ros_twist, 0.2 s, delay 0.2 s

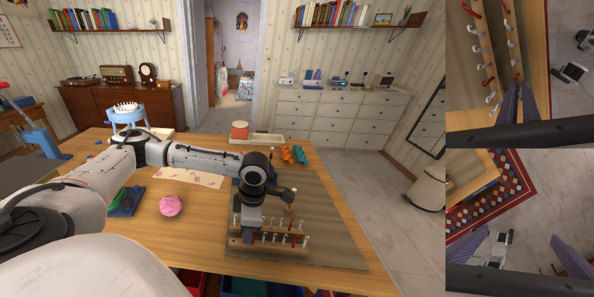R 433 -250 384, 0 0 -100, 0 -100 0, 128. L 405 240 66, 0 0 -100, -77 -64 0, 9. Base. Head 46 32. Camera 133 64 571, 59 61 -52, 72 -70 0

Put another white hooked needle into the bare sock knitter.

right_twist: {linear: {x: 0.000, y: 0.000, z: 0.000}, angular: {x: 0.00, y: 0.00, z: 0.00}}
right_gripper: {position: 0.128}
left_twist: {linear: {x: 0.000, y: 0.000, z: 0.050}, angular: {x: 0.00, y: 0.00, z: 0.00}}
left_gripper: {position: 0.000}
cmd_vel: {linear: {x: 0.000, y: 0.000}, angular: {z: 0.00}}
head: {pan: 0.00, tilt: 0.00}
